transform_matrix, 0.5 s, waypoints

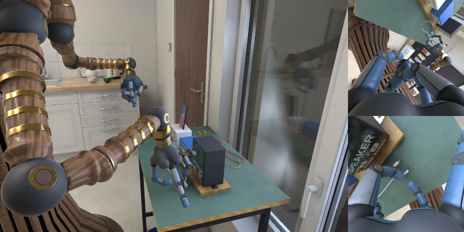R 510 -269 835, 22 0 -98, -98 -1 -22, 21, tips 0 -20 163, 146 0 157, 0 20 162, -146 0 157. L 408 262 1025, -2 -71 -70, 99 -13 11, 0, tips 0 -32 119, 22 0 179, 0 4 156, -22 0 179. Base. Camera 321 -972 1369, 24 91 -33, 97 -26 0
right matrix: 0.012 -0.976 0.218 0.510 -1.000 -0.012 -0.002 -0.269 0.004 -0.218 -0.976 0.835; gripper: 0.021; thumb: 0.000 -0.020 0.163; index: 0.146 0.000 0.157; middle: 0.000 0.020 0.162; ring: -0.146 0.000 0.157
left matrix: 0.170 0.985 -0.018 0.408 0.690 -0.132 -0.712 0.262 -0.703 0.109 -0.702 1.025; gripper: 0.000; thumb: 0.000 -0.032 0.119; index: 0.022 0.000 0.179; middle: 0.000 0.004 0.156; ring: -0.022 0.000 0.179
base: 0.000 0.000 0.000

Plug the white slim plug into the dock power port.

right matrix: 0.013 -0.988 0.155 0.518 -1.000 -0.013 0.002 -0.269 0.000 -0.155 -0.988 0.805; thumb: 0.000 -0.020 0.162; middle: 0.000 0.020 0.163
left matrix: 0.170 0.985 -0.018 0.407 0.690 -0.132 -0.712 0.263 -0.704 0.109 -0.702 1.026; gripper: 0.001; thumb: 0.000 -0.034 0.121; index: 0.023 0.000 0.179; middle: 0.000 0.014 0.148; ring: -0.023 0.000 0.179
